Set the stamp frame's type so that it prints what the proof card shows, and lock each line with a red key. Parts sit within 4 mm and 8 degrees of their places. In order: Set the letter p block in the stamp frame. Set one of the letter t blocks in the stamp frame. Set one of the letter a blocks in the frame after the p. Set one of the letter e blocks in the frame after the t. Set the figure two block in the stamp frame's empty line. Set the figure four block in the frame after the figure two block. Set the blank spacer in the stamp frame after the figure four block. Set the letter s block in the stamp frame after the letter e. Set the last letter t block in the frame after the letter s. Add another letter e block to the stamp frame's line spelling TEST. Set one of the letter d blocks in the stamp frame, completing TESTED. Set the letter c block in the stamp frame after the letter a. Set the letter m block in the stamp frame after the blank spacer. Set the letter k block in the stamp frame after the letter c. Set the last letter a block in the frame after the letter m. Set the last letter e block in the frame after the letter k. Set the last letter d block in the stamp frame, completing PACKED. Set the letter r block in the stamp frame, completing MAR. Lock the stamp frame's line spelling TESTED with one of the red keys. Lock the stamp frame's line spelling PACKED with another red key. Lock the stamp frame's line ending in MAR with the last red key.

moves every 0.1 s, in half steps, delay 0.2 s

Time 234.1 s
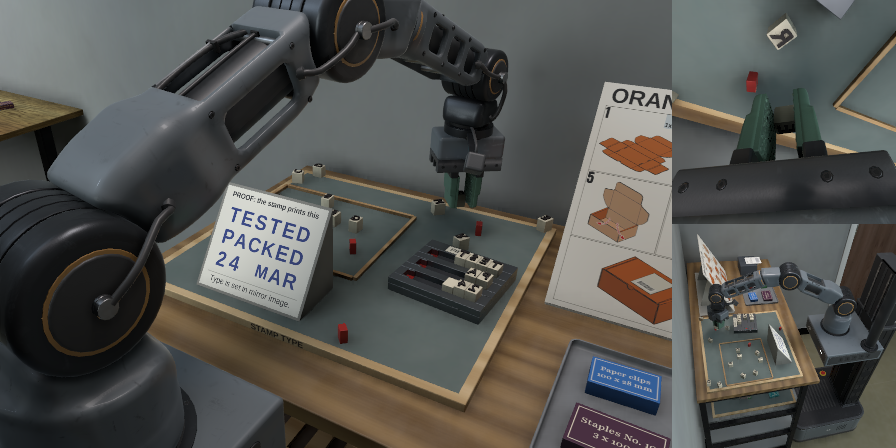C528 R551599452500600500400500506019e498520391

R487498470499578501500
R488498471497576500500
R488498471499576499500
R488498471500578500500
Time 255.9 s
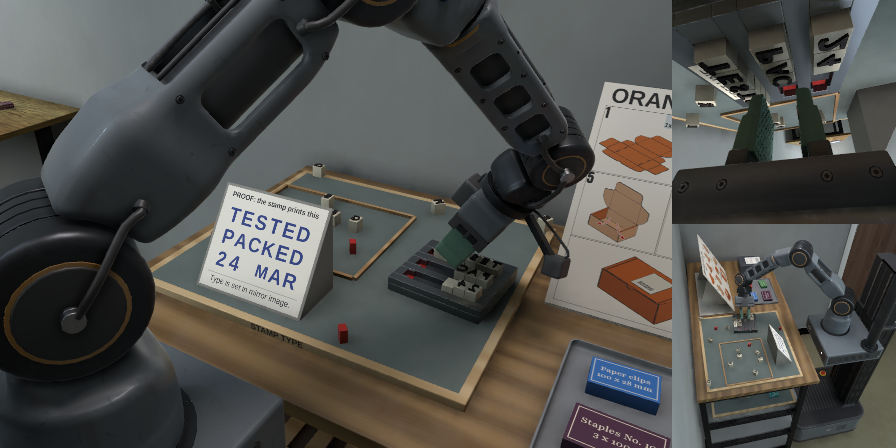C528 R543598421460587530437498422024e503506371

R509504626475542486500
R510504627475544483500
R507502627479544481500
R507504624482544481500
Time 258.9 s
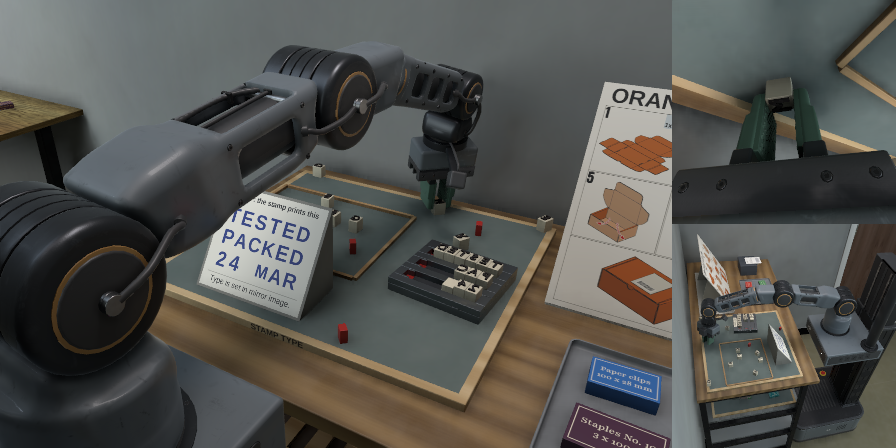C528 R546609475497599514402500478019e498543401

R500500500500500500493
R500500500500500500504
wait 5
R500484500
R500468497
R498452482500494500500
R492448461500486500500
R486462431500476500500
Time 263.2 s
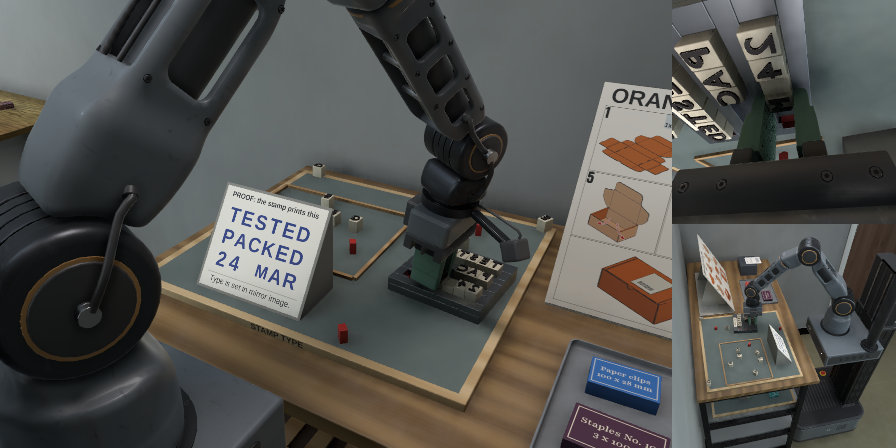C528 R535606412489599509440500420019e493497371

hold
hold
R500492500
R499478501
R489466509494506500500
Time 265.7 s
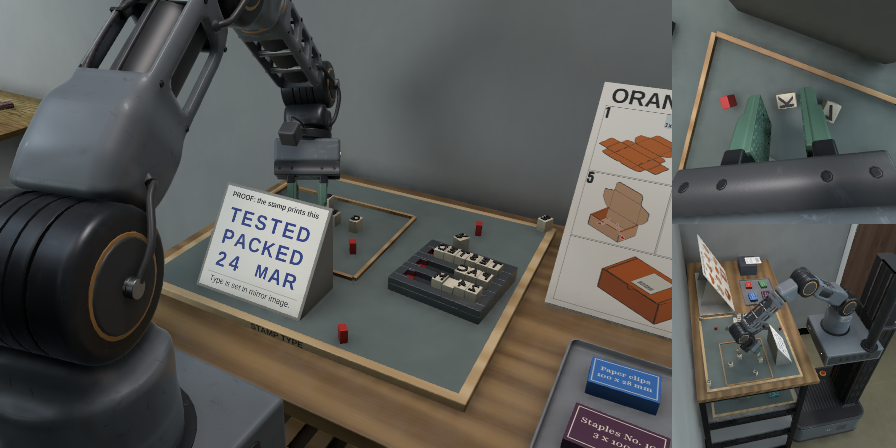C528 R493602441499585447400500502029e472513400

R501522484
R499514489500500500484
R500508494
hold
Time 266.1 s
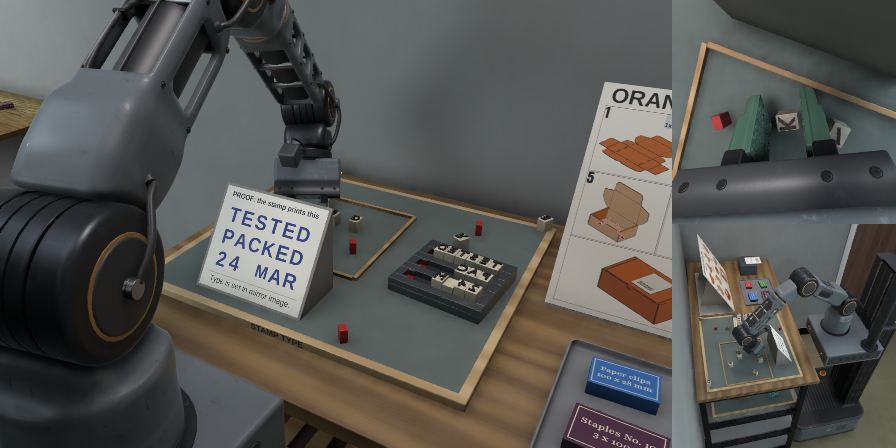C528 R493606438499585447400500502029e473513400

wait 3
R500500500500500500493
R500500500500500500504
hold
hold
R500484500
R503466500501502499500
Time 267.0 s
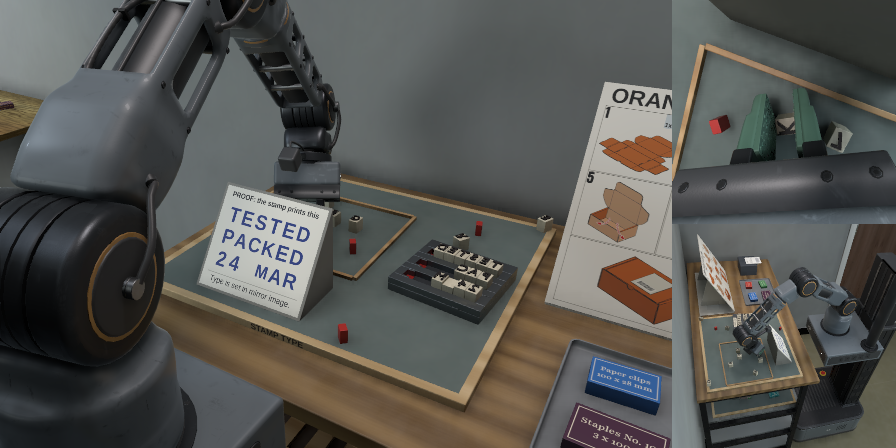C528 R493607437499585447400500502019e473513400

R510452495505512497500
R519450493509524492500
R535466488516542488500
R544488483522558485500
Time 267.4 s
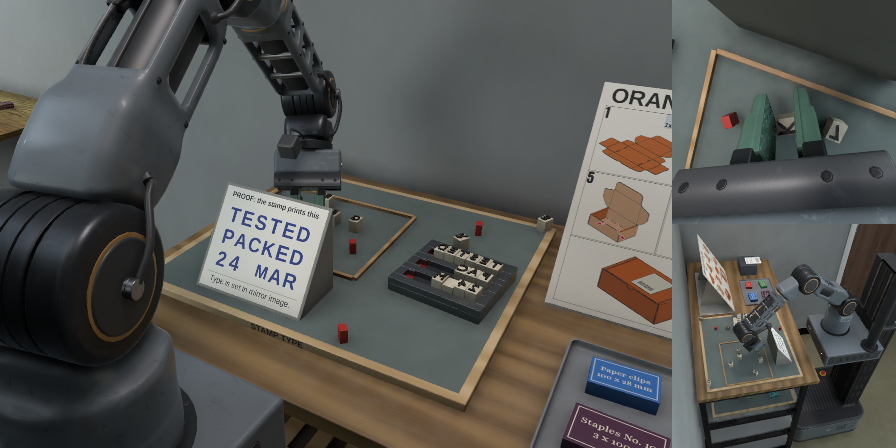C528 R494599437498586449400502508019e473507396

R553498480522570485500
R553500480522572487500
R553500480521572492500
R553500480517574496500
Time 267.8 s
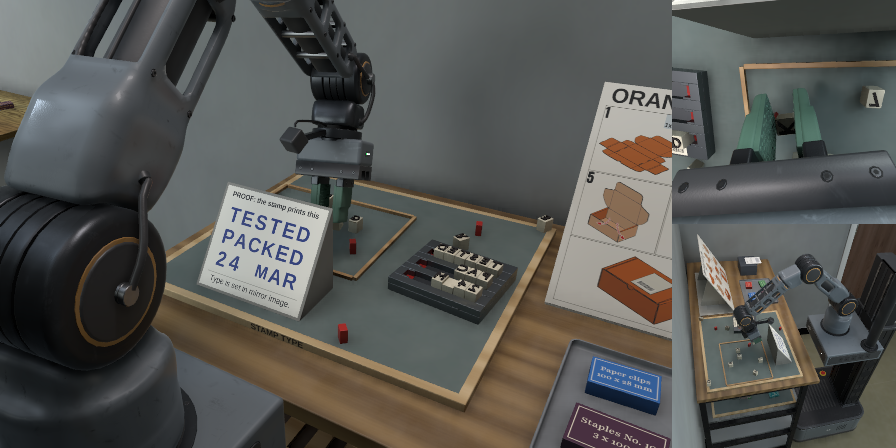C528 R504596433488593466414508551019e479501387

R554498481514576499500
R554498481513576504500
R553498480512574508500
R553498480511574512500
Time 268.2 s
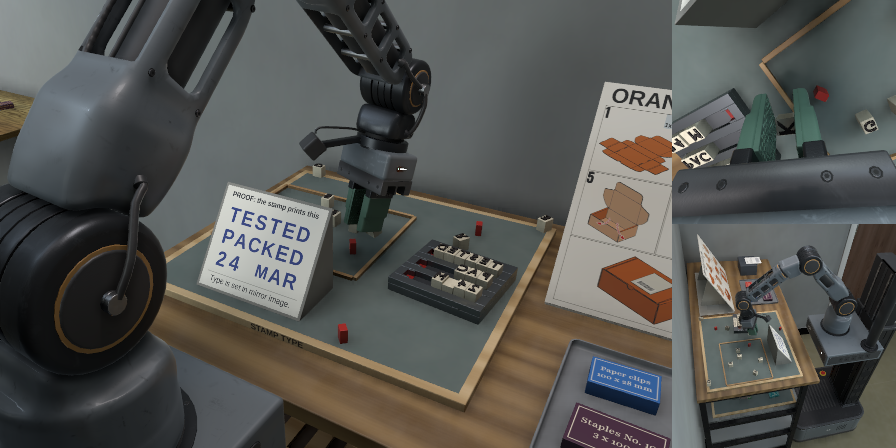C528 R516596429477597488455501589019e486499380

R553498480507574517500
R553498480504572520500
R553496483503570524500
R551496481502568528500
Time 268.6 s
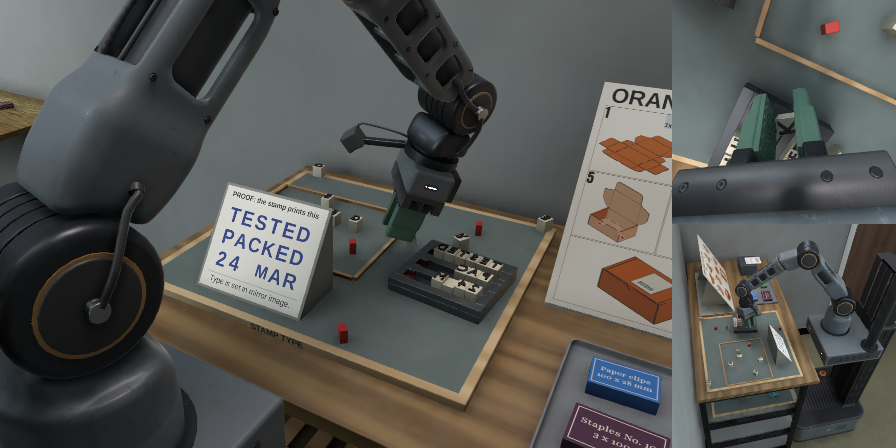C528 R527596424467594510509493599019e494500373

R544500483501556525500
R532504488500542518500
R517508493498524511500
R507512498
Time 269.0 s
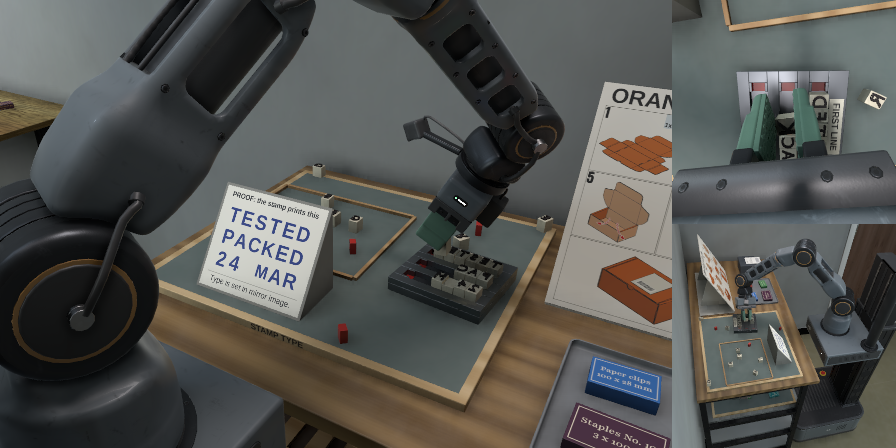C528 R537596421458586529553497585019e501503369

R501510499501502501500
hold
hold
hold
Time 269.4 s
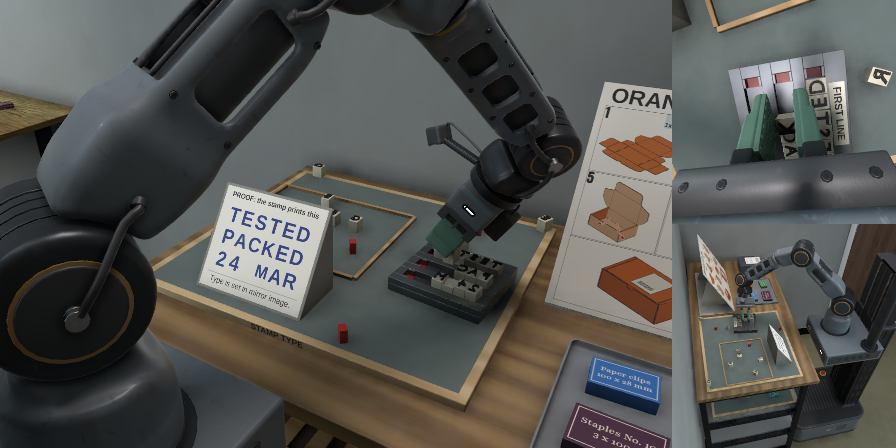C528 R539597420457585532560500580019e503504369

R499508501
R500516500500498500500
R501518499
R503516497
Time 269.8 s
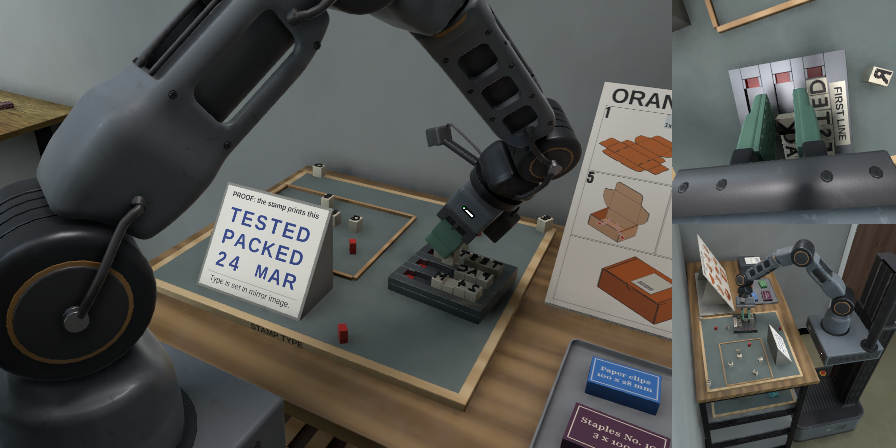C528 R539598420457585532559500580019e503505369

R501516499
R501514499
R501512499
R500514500
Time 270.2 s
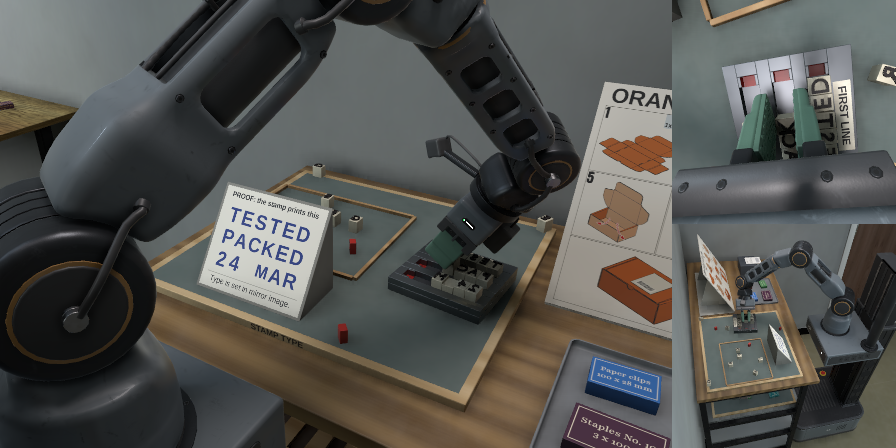C528 R539602420457585532559500581019e505507370

hold
hold
R500500500500500500510
R500500500500500500505
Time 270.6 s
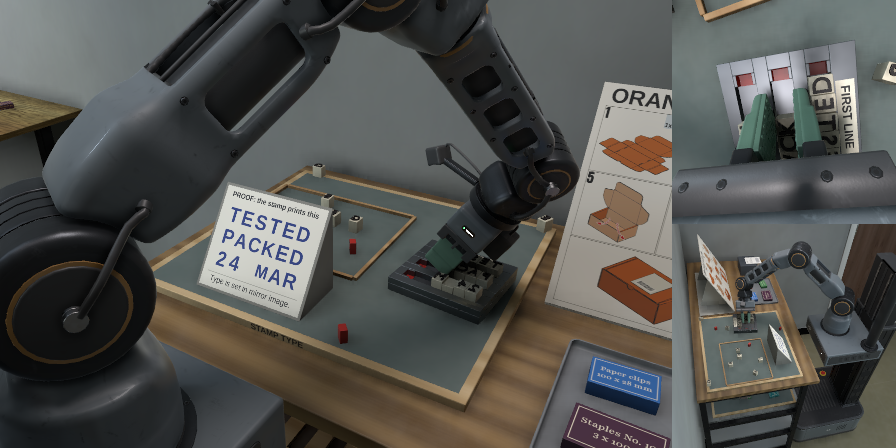C528 R539604420457585532559500581019e505507370

hold
hold
R500498500
R501486501
R497474503500498500500
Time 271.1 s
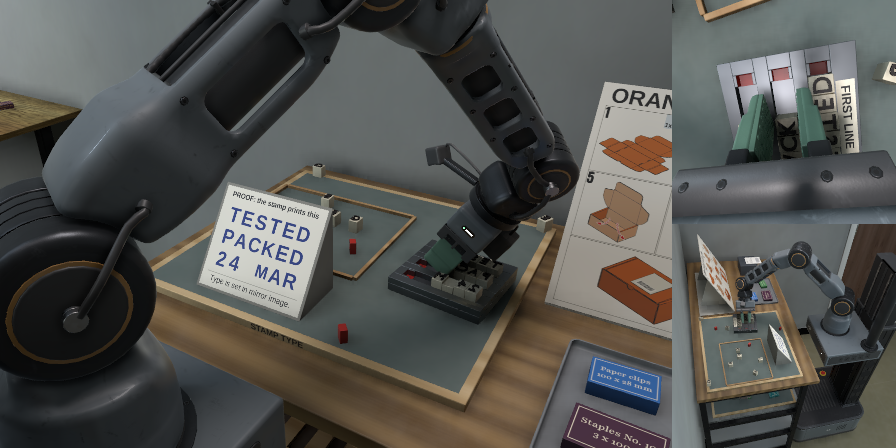C528 R539604420457585532559500581024e505507370

R486466509502488494500
R473468519508474485505
R455480532511458475500
R440494543514444469500
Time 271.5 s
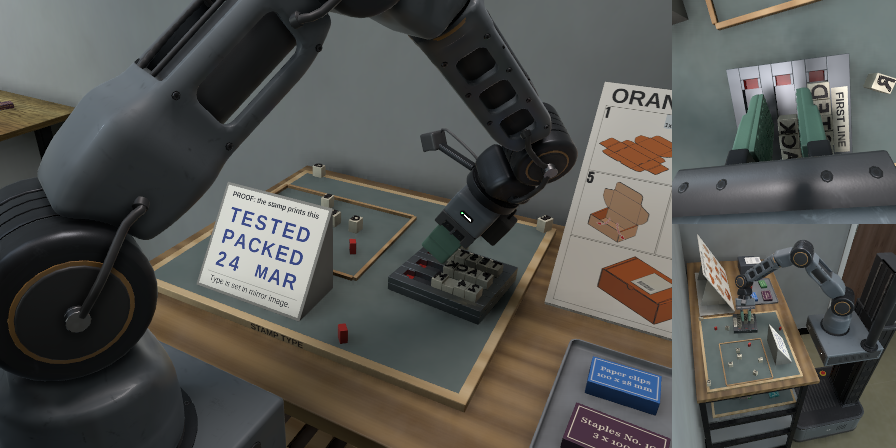C528 R536597422459586530551495586024e501503370

R431500548514434469500
R431502548514432469500
R430502548513430471500
R429500549511430472500
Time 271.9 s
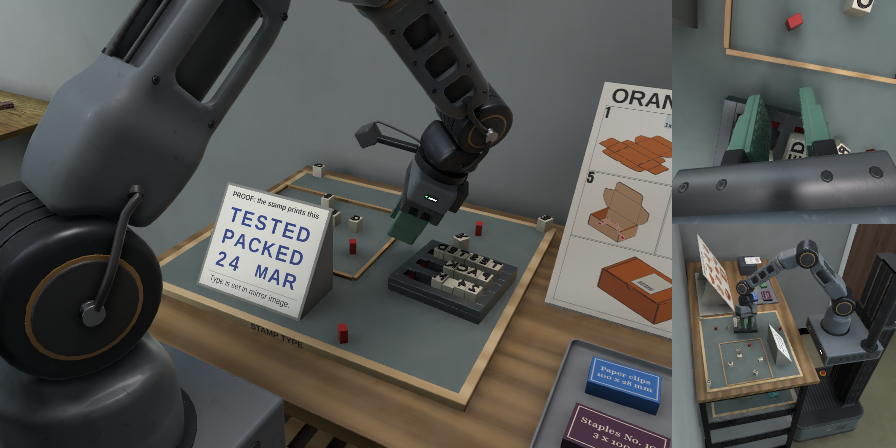C528 R522597432467592522505479598029e491499375

R429500549510430474500
R429500549506428476500
R429502549504426477500
R431502548503426479500
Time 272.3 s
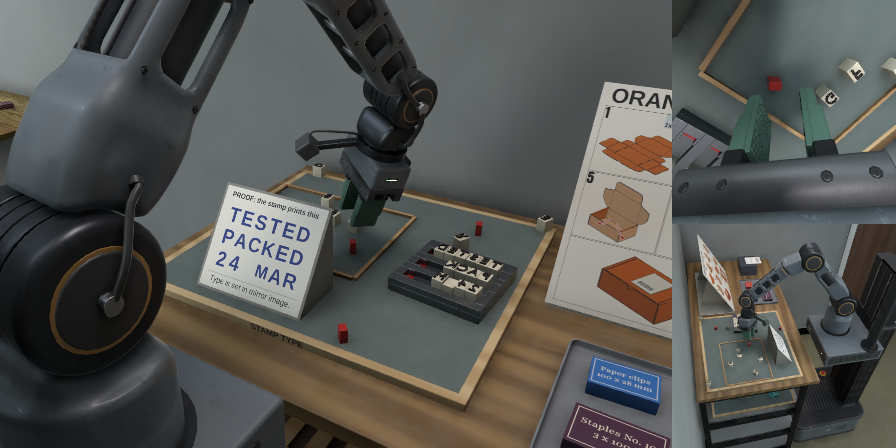C528 R507597442478597513450477584029e481497381

R432500549500428482500
R431500551499428483500
R429502549498426485500
R431500548495424485500
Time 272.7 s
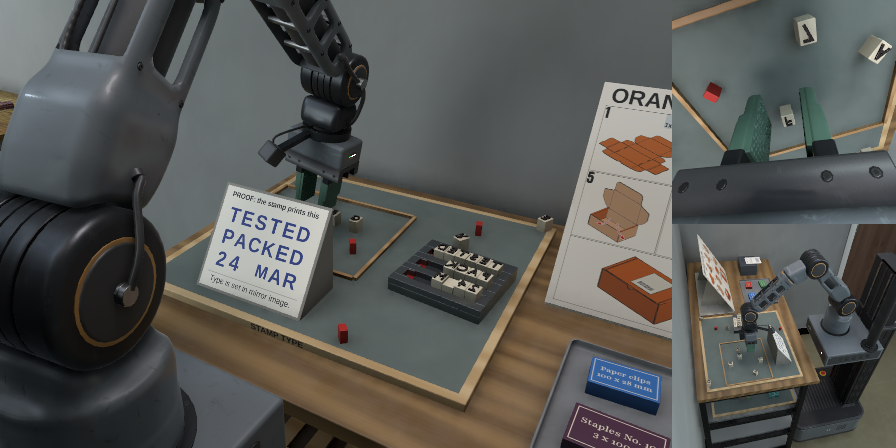C528 R492597453488599504411487544029e473499387

R431500548492426488500
R433502548491430489500
R444504539491440492500
R459504528494456495500
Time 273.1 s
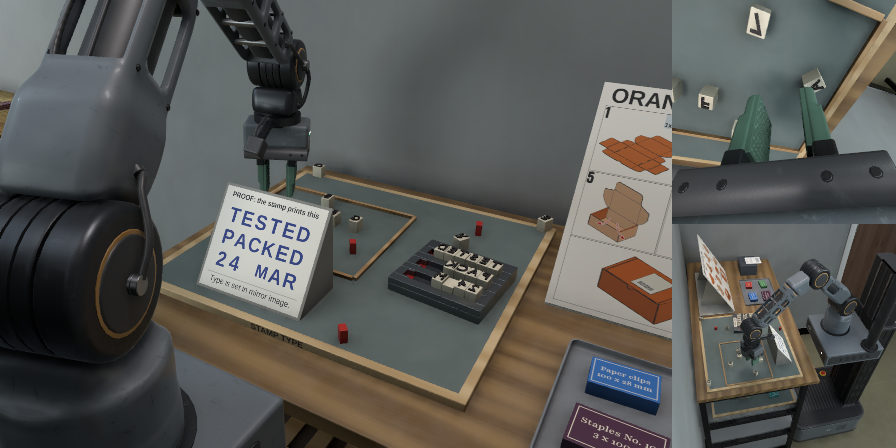C528 R477598464499600494400498491029e464504395

R480508514497476497500
R493510505
R500506500499498501500
hold
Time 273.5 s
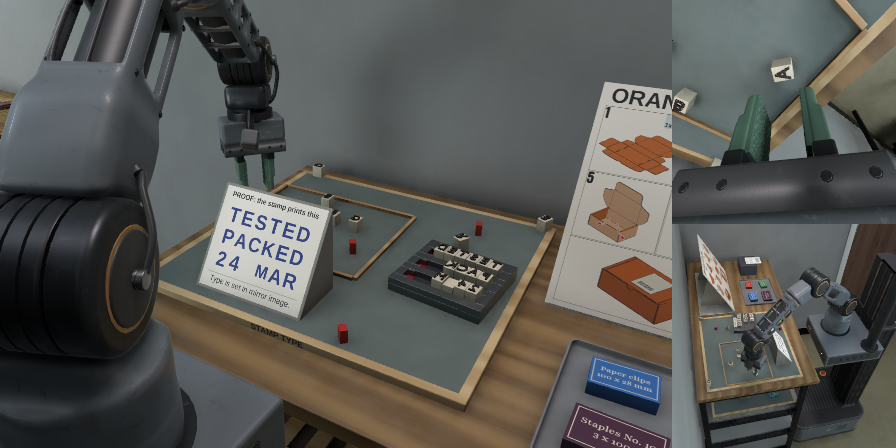C528 R471599467503600491405500469029e460508399

hold
R500500500
R500502500
R500516497503500500500
R500532497
R500538497
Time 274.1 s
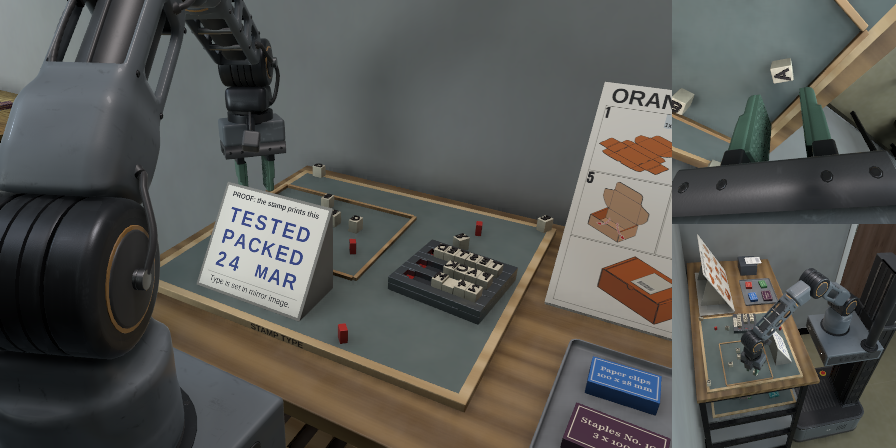C528 R471600468503600491405500469029e461508399

R500534497
R500524497
R501516499
R501510499
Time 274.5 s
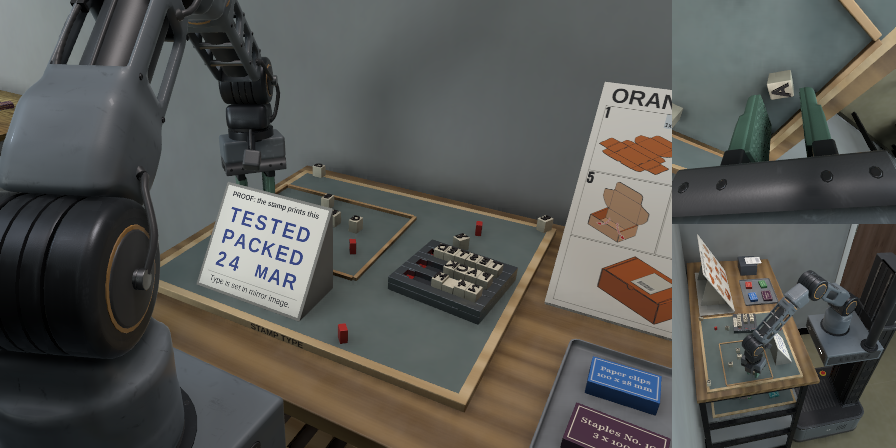C528 R471607467503600492405500469029e461511401

hold
hold
R500500500500500500484
hold
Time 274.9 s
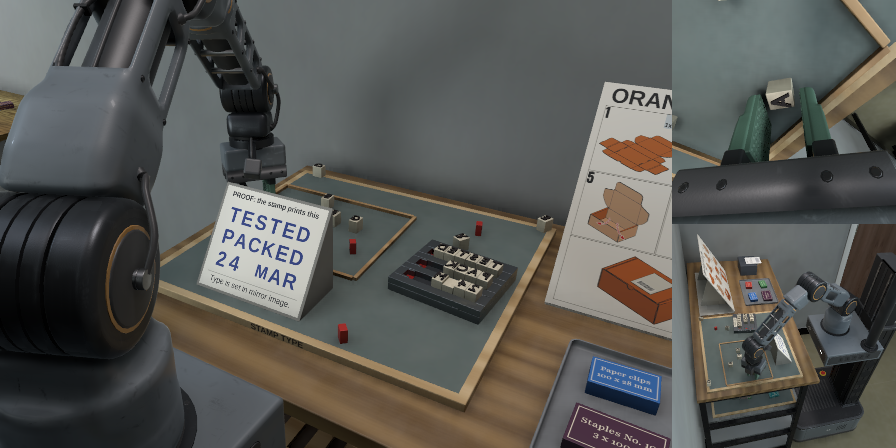C528 R471609467503600492405500469029e461511402

hold
hold
hold
hold
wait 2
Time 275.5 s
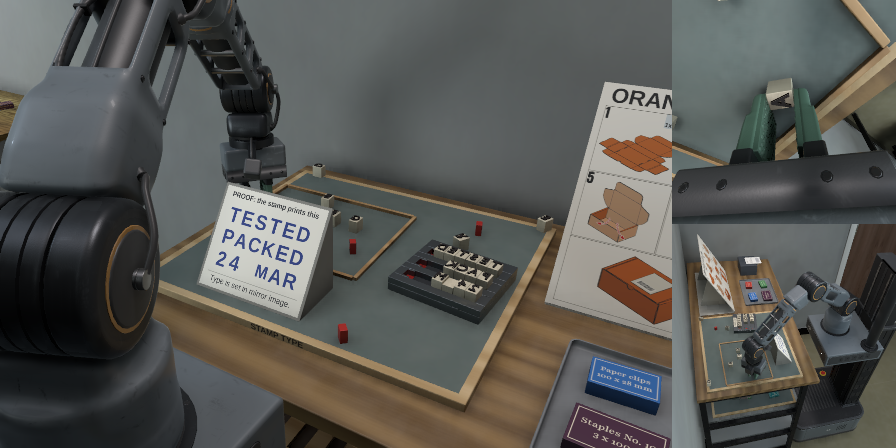C528 R471609467503600492405500469019e461511402

R500500500500500500493
R500500500500500500504
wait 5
R500484500
R503466497
R516452485500496500500
R534450471500490500500
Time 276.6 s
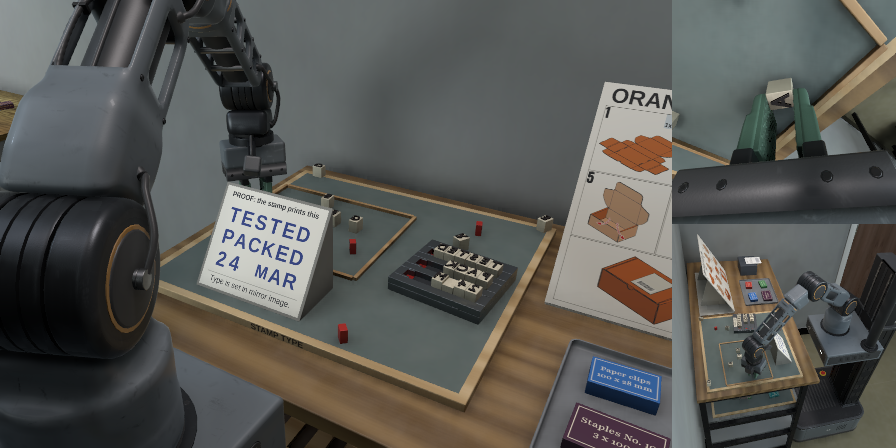C528 R471605466503600492405500469019e461509400

R560464451500482500500
R578484433500476500500
R590496423500474500500
R593498420500472500500
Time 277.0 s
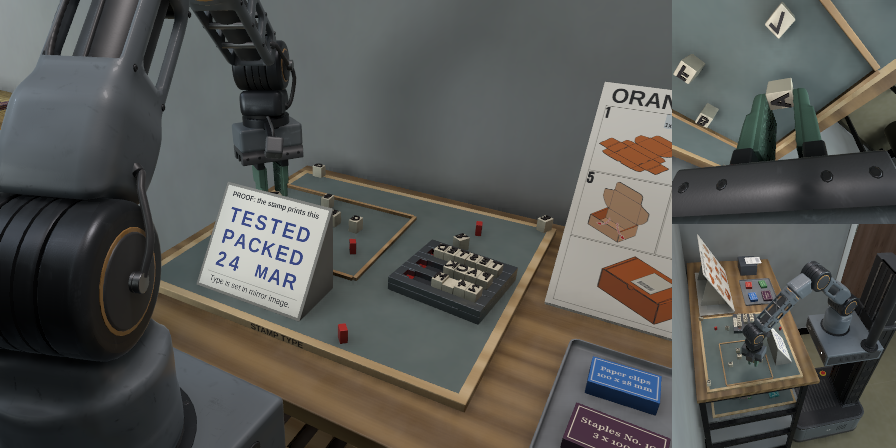C528 R483598457504600493409500458019e465501392

R593498420500472500500
R594498418500472500500
R594498418499472499500
R594498418499472499500
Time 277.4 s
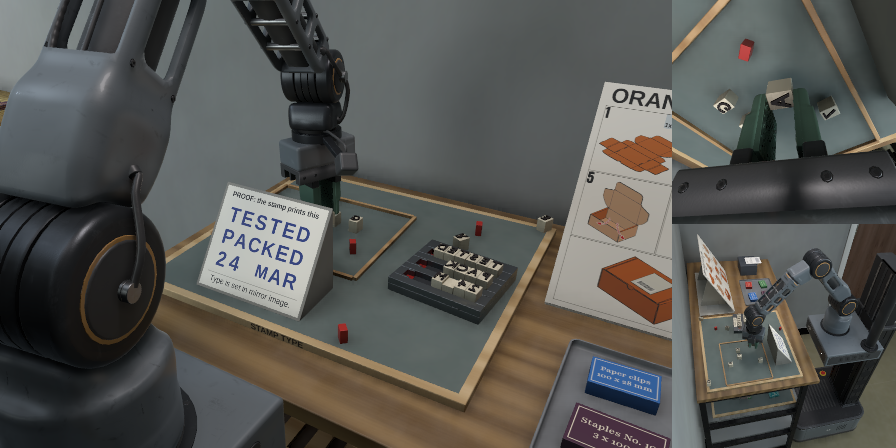C528 R503598439504600494420500440019e473495382

R593498420499472499500
R590498423500472500500
R576500436500478500500
R555504453499484499500
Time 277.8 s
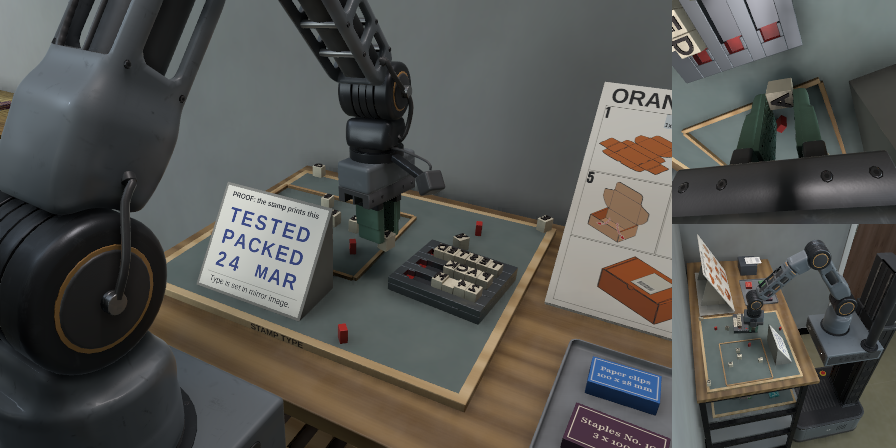C528 R523598422506600495434500424019e481492374

R531510474500490497500
R512512492
R503508500
hold
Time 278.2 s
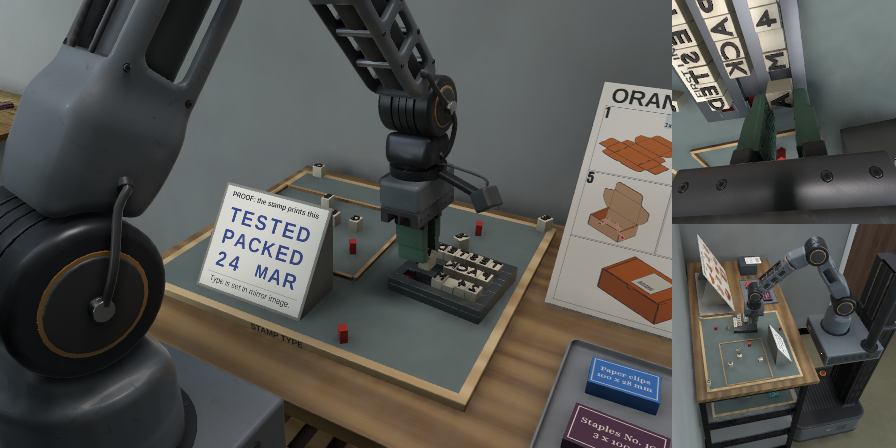C528 R531599415507600496441501419019e484493371

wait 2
R500508500
R500514500
R501518501
R503516500
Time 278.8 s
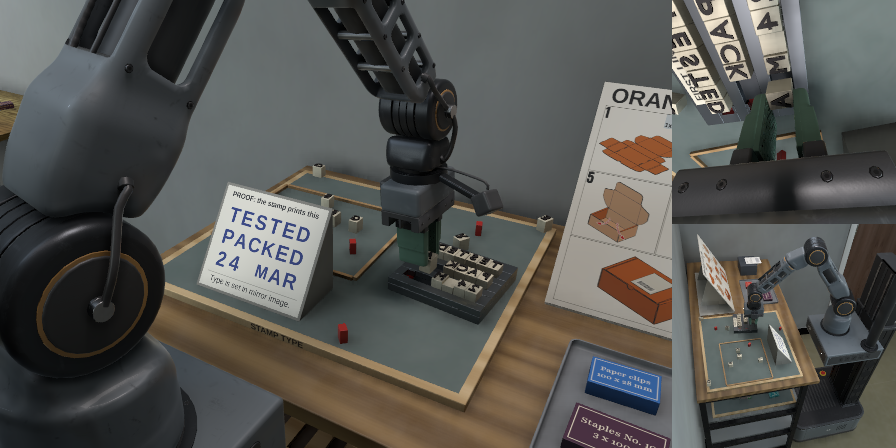C528 R531601415507600496441501420019e485494372

R501514499
R501514499
R501514499
R501510499
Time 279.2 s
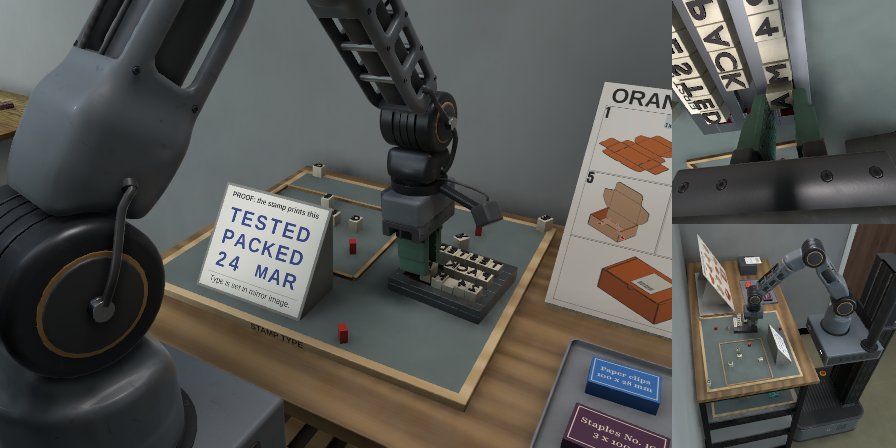C528 R531604415507600496441501420019e487495374

R501506499
R500502500
hold
hold
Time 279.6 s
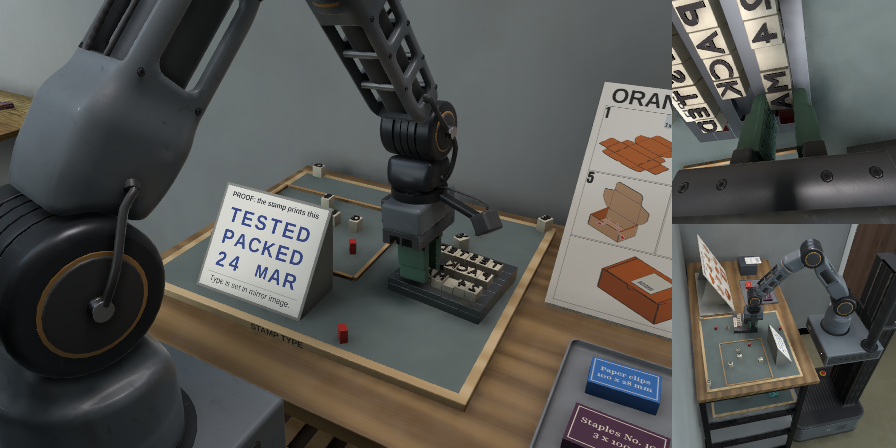C528 R532606415507600496441501420019e487496374

R500500500500500500510
R500500500500500500505
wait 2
R500496500
R500484500
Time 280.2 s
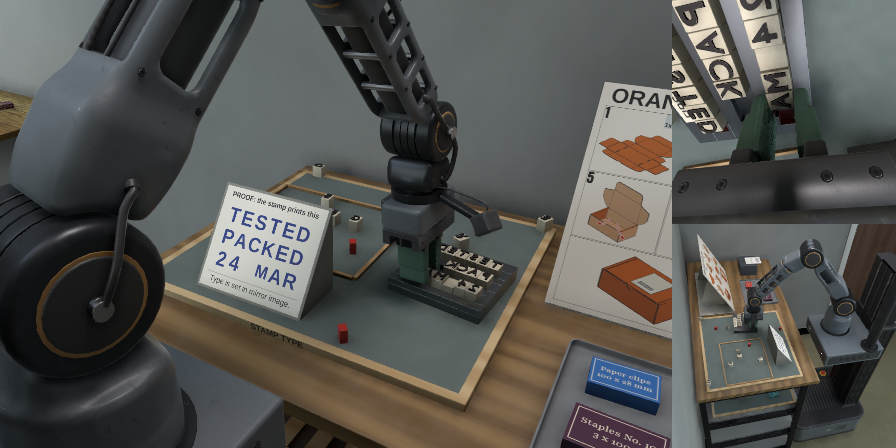C528 R532606415507600496441501420028e487496374

R502472504500498500500
R507466528501486496500
R517468556505472488500
R535480584506456481500
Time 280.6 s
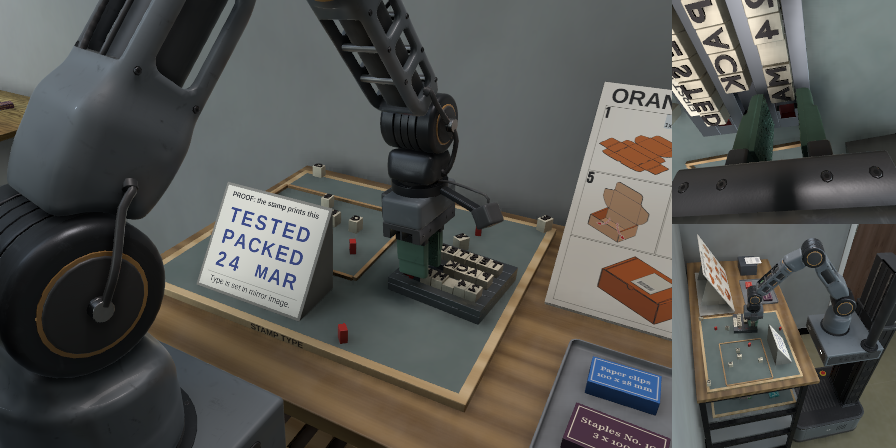C528 R532602416508600496442501419024e485494373

R550494603506444473500
R564502605504436469500
R575500596502434464500
R590498580499434462500
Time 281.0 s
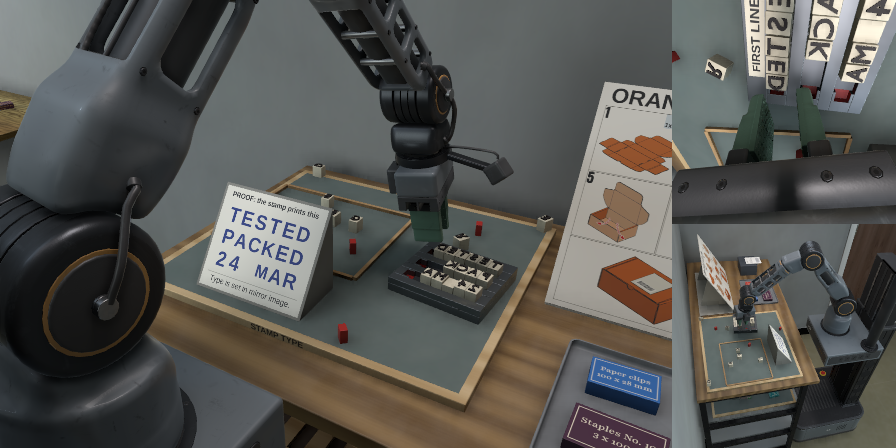C528 R540598434523597505474511404024e487500381

R602500566493436459500
R613500550490440457500
R618498539489444458500
R607498521489454464500
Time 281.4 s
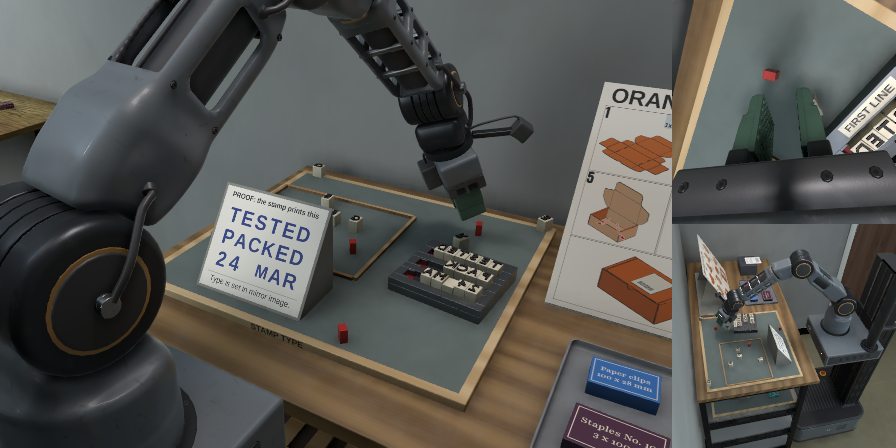C528 R560598450544588518524507403024e494510387

R587502511491466471500
R555504504495480482500
R527506503
R510504501500498497500
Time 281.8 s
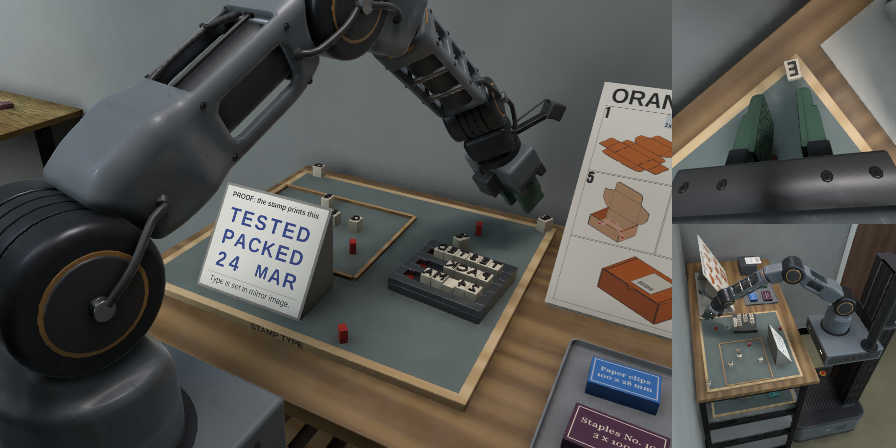C528 R580598455557577527552491415024e501519388

hold
hold
R511514502501498499500
R523526507
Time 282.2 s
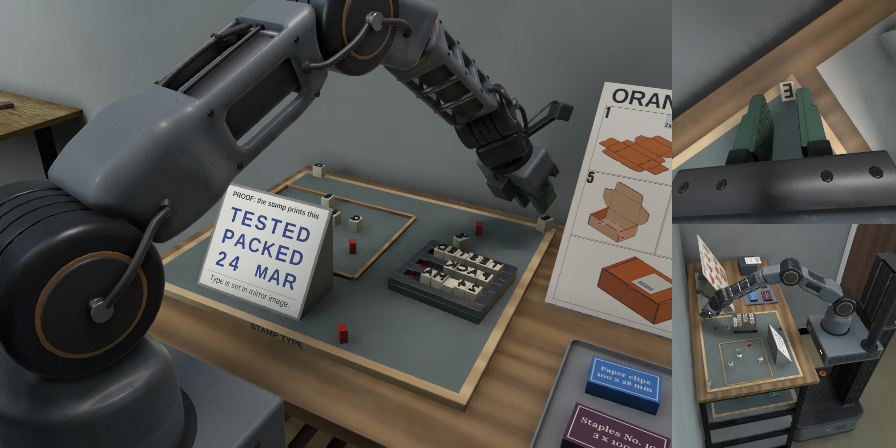C528 R583599455558576527553489416024e501520388

R525532509
R522526509501498501500
R516520506
R512514505
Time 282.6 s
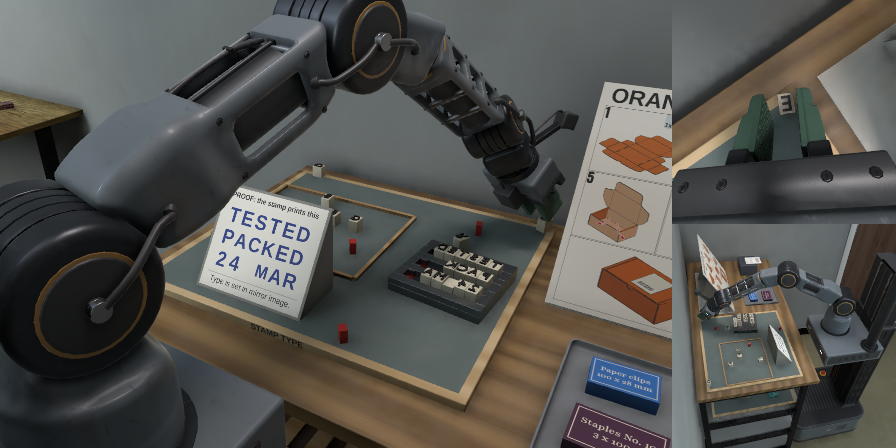C528 R587604456558576528554489417024e505528390

hold
hold
hold
R500502500500500500485
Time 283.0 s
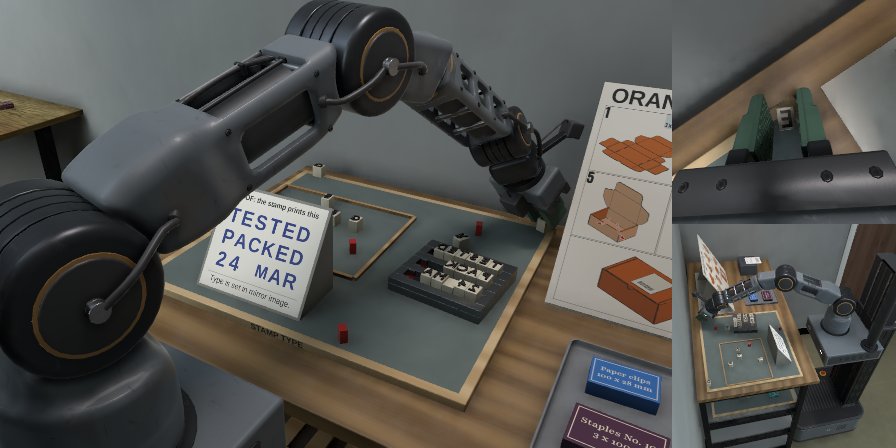C528 R589606457558576529555490417024e506530390

hold
hold
R503500500
hold
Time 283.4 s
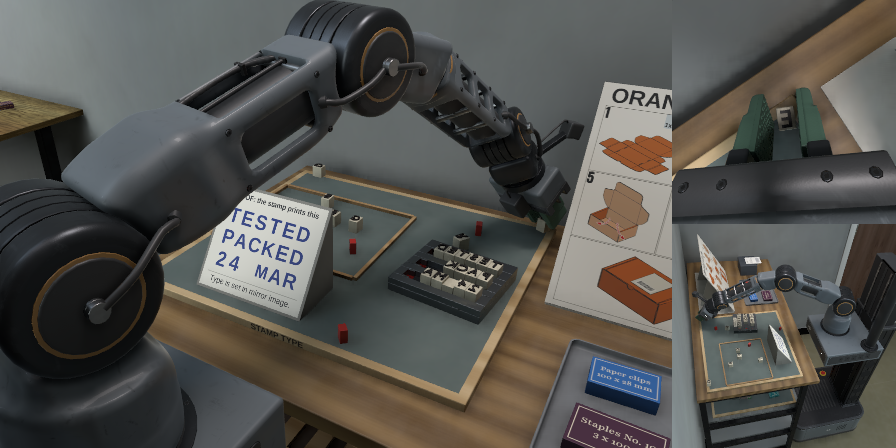C528 R589606457558576529555490417015e506530390

hold
hold
hold
R497486500
R496470499
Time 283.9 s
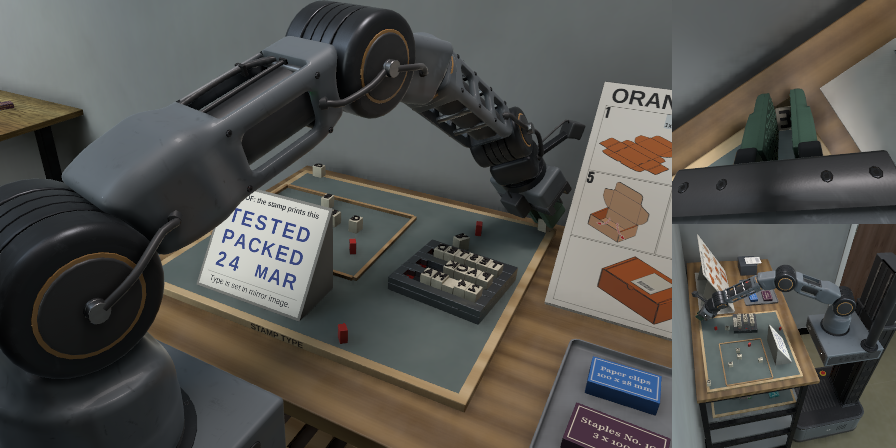C528 R589606457558576529555490417015e506531390

R483454495
R464450492
R432464483501502501500
R408486474504502504500
